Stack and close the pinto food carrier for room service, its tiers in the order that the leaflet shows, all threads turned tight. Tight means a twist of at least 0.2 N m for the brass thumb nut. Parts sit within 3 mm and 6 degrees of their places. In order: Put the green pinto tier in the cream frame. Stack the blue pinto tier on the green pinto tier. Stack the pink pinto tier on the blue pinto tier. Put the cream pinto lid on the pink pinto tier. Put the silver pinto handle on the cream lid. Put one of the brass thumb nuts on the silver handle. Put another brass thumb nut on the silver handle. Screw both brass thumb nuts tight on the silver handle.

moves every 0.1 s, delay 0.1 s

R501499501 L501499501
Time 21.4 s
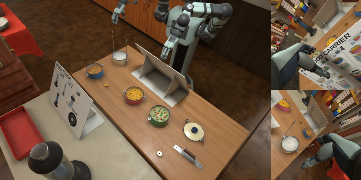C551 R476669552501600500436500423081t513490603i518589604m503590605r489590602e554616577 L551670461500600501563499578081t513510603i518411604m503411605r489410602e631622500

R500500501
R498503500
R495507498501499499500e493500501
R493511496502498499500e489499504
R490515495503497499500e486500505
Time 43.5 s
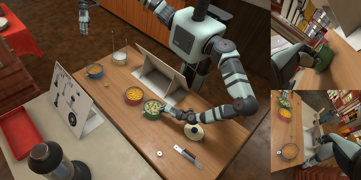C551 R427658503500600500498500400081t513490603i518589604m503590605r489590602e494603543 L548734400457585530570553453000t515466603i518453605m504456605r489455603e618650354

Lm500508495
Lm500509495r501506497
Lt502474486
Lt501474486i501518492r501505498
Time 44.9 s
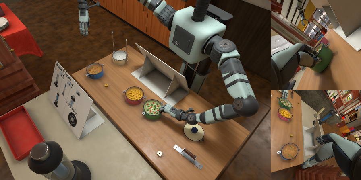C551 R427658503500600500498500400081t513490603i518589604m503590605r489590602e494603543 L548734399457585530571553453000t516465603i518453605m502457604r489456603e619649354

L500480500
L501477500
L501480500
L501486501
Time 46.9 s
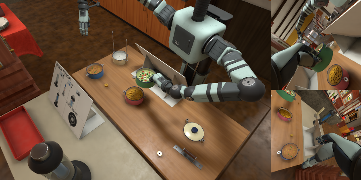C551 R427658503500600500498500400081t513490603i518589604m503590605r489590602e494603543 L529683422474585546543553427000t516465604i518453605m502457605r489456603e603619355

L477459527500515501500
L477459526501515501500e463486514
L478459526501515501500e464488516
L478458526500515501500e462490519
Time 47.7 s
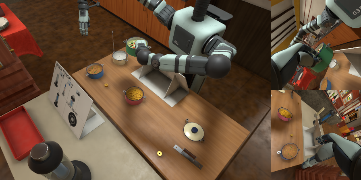C551 R427659503500600500498500400081t513490603i518589604m503590605r489590602e494603543 L508647447496585553505553415000t516465604i518453605m502457605r489456603e572607372

L490479513501507500500
L495486507501504500500
L499493502501502501500
hold
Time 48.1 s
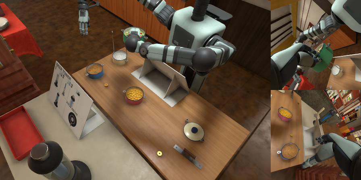C551 R427658503500600500498500400081t513490603i518589604m503590605r489590602e494602543 L503639452502585553497553415000t516465604i518453605m502457605r489456603e566607377

L502499500
hold
hold
hold
L503499499
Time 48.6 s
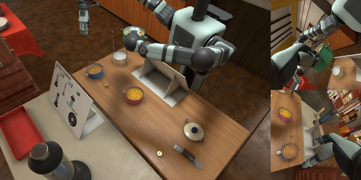C551 R427658503500600500498500400081t513490603i518589604m503590605r489590602e494603543 L503639452502585553497553415000t516465604i518453605m502457605r489456603e566607377

hold
hold
hold
B500499500
B501494495
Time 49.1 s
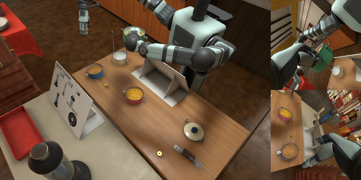C551 R427658503500600500498500400081t513490603i518589604m503590605r489590602e494603543 L504640452502585553497553415000t516465604i518453605m502457605r489456603e566607377

B501483488
B502471480
L498499506500500499500 B503461473
B503454467
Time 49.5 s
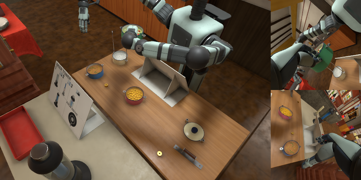C551 R424658516500600500494500400081t513490603i518589604m503590605r489590602e490603558 L498639462504585553493553416000t516465604i518453605m502457605r489456603e552607388

B503449464
B504448462
B503450464
B503455468
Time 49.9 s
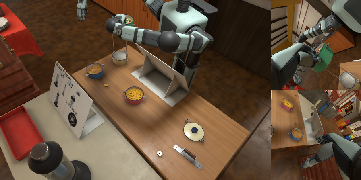C551 R414659556501600499482499402081t513490603i518589604m503590605r489590602e487603588 L482640493511585552484553417000t516465604i518453605m502457605r489456603e529607412

B503462473
B502473480
B501484488
hold
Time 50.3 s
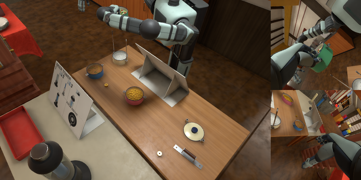C551 R411659581501600499475499403081t513490603i518589604m503590605r489590602e486602605 L474640514515585551478553418000t516465604i518453605m502457605r489456603e518607426

hold
hold
hold
hold
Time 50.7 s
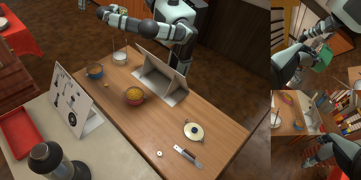C551 R412658580500600500475500403081t513490603i518589604m503590605r489590602e486602605 L475639512514585551477553418000t516465604i518453605m502457605r489456603e517607426

hold
hold
hold
hold
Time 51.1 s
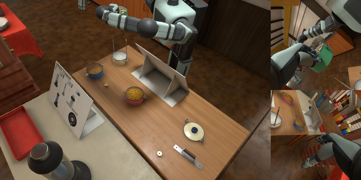C551 R411659582500600499475499403081t513490603i518589604m503590605r489590602e486603605 L474640514515585551477553418000t516465604i518453605m502457605r489456603e517608427

hold
L501507500
L501518501501501500500
L501533500501502499500
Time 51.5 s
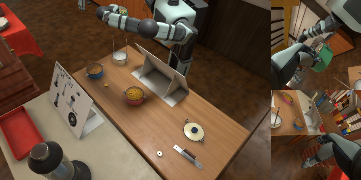C551 R412658581500600499475500403081t513490603i518589604m503590605r489590602e486603605 L474642514515585551477553418000t516465604i518453605m502457605r489456603e516609427

L501544499500503499500
L501551499500503499500
L501551499500502499500
L502547499
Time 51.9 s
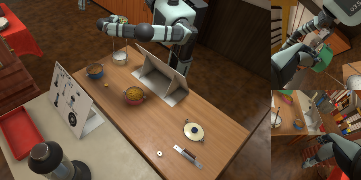C551 R412658581500600500475500403081t513490603i518589604m503590605r489590602e486603605 L474663514518585550475553419000t516465604i518453605m502457605r489456603e511617430

L502538499501501500500
L502526499
L502515499
L502506500
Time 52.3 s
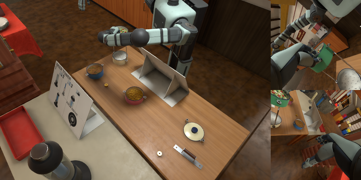C551 R412659581500600500475500403081t513490603i518589604m503590605r489590602e486602605 L474678514519585549474553419000t516465604i518453605m502457605r489456603e509623431

hold
hold
hold
hold
hold
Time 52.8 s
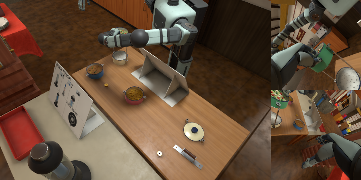C551 R412658581500600499475500403081t513490603i518589604m503590605r489590602e486603605 L474679514519585549474553419000t516465604i518453605m502457605r489456603e508624432

L501497498
hold
hold
hold
L500500500
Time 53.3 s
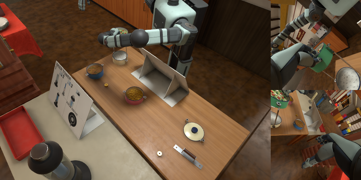C551 R412658581500600499475500403081t513490603i518589604m503590605r489590602e486603605 L474679514519585549474553419000t516465604i518453605m502457605r489456603e509624431

L499503500
L499505500502499500500
L499505499
L500505499
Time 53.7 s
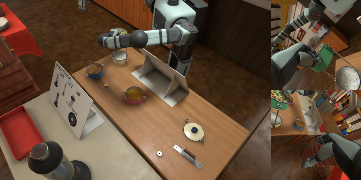C551 R412659581500600499475500403081t513490603i518589604m503590605r489590602e486603605 L473682514519584550475554419000t516465604i518453605m502457605r489456603e508626432

L502504499
L502504499
L502503499
hold
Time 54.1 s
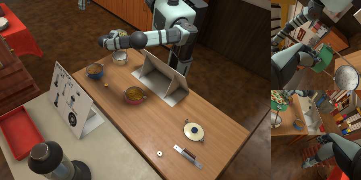C551 R412658581500600499475500403081t513490603i518589604m503590605r489590602e486602605 L473684514519584550475554419000t516465604i518453605m502457605r489456603e507627432

hold
hold
L502503501501500501500
L502510501
L502519500
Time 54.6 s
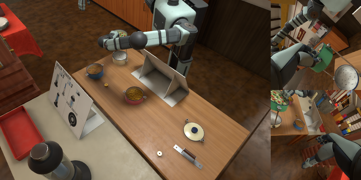C551 R412658581500600499475500403081t513490603i518589604m503590605r489590602e486603605 L473686514518584550475554419000t516465604i518453605m502457605r489456603e507628433

L501526500
L501530499502500500500
L502531499
L502532500
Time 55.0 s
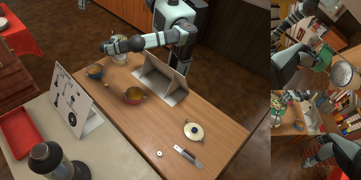C551 R412658581500600500475500403081t513490603i518589604m503590605r489590602e486603605 L473698514519584551475555420000t516465604i519453605m502457605r489456603e505637436

L501532500
L501532500
L501530500
L502524500
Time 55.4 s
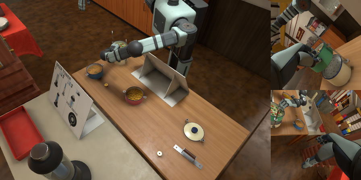C551 R412658581500600500475500403081t513490603i518589604m503590605r489590602e486602605 L473713515519584551475555420000t516465604i519453605m502457605r489456603e505648440

L502517499
L501511499
L501506500
hold
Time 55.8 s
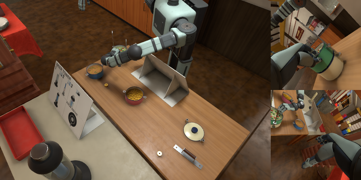C551 R412659581500600499475500403081t513490603i518589604m503590605r489590602e486602605 L473721515519584551475555420000t516465604i519454605m502457605r489456603e505653442

hold
L502500500500500500500
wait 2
L502499499500500500500
L502499499499500500500
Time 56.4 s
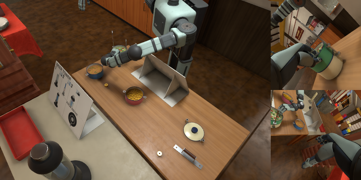C551 R412658581500600499475500403081t513490603i518589604m503590605r489590602e486603605 L473721515518584551475554420000t516465604i519454605m502457605r489456603e505653442

hold
L502499499499500500500
L502498499498499500500
L502498499
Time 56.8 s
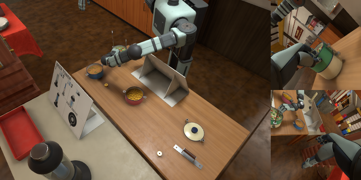C551 R412658581500600499475500403081t513490603i518589604m503590605r489590602e486603605 L473721514518585549475552419000t516465604i519453605m502457605r489456603e504651442

L502499499499500500500
L502500499
hold
hold
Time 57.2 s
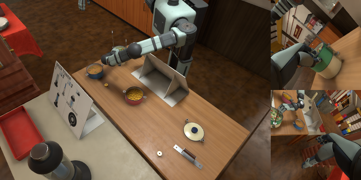C551 R412658581500600499475500403081t513490603i518589604m503590605r489590602e486602605 L473721514518586547475551417000t516465604i519454605m502457605r489456603e504650442

R504503494501497500500t500503501i500497501m500497500r500497500 L502501499500500500500t500486494i499510496m501504498r500502499
R507507487502493500500t500507501i500493501m500493500r500493500 Lt500501500i500501500m500501500r500501500
R510513476502489500500t500510501i500490501m500490500r500490500 Li500499500m500499500r500499500
R512518468503485500500t500511500i500490500m500489500r500490500
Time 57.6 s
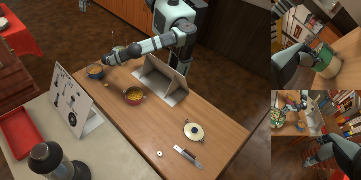C551 R414662576501600502485502401073t513496605i518581606m503583605r490583602e485602604 L473721514518586547475551417000t516467604i519452606m502456605r489455603e504650442

R513520465504482500500t500510500i500490500m500489500r500490500 Lt499500500i500500499m500499500r500499500
R515522464504482500500t500510500i500490500m500489500r500489500 Lt499501500i500500499m500499500r500499500
R515522463504482500500t500511500i500490500m500489500r500489500 Lt499505500i500496500m499495500r500496499
R515521464504482501500t500511500i500489500m500489500r500489500 L502498500t498511500i500492500m499488500r501487499
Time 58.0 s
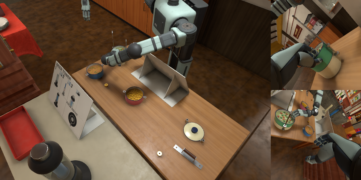C551 R419672560500600508512508401047t513509605i518569606m503569605r490569602e480602596 L473721514518586547475551417004t516468604i519450605m502454605r489453603e504650442

R515522463504481501500t500503500i500498500m500499500r500494500 L501492499t497513500i500487499m499484500r501490499
R515521464504482501500t501513498i500493499m500496499r500495500 L501484495499499500500t497511501i499491500m501489501r501490500
R515521464504482502500t500501500i500497500m500497500r500498500 L501481483498494501500i499496500r500495500e505479478
R516522464503481502500t500502500m500496500r500498500 L501483471496488501500t499502500m502499500e511475466
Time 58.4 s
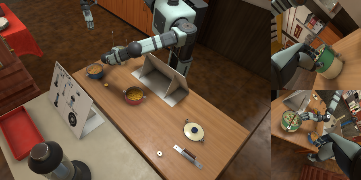C551 R425682545495599514540514409030t513519604i518561605m503563605r490562602e475602585 L473716511516587546478549416030t513482605i518438605m502439605r490440602e505644437

R516521464503482502500t500508499i500494499m500497500 L501489464494485501500i500501500
R515521464503482503500t499500500i500499500m500499500 L501494461493484502500
R515522464503481503500t500498500i500501500 L500496461493483501500
R515522464503481503500e491511464 L500497462494483500500
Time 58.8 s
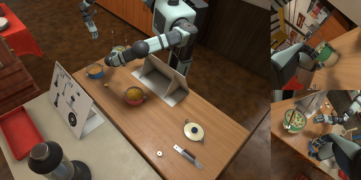C551 R431692529487598516563520425027t513520604i518559605m503561605r490561602e471604571 L472713494503592540499540408030t513482604i518439605m503439605r489439602e512633423

R515522465503482503500 L500498462494483500500
R516523465503482504500 L500497461493483500500
R515522465502482504500 L500497462493483499500
R515521465502482504500 L500497462493483499500
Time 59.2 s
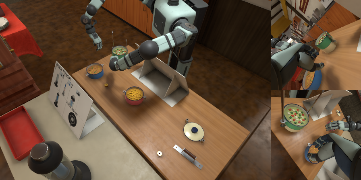C551 R436702513478596515580527447030t513518604i518560605m503561605r490561602e469608555 L471712477495595530524530408030t513482604i518439605m503439605r489439602e521626413

R515522465502481504500 L500497462493483498500
R515522466501482504500 L499497463493484497500
R515522467501482504500 L498497463493483497500e518492488
R514523468501482504500 L499497463493483497500
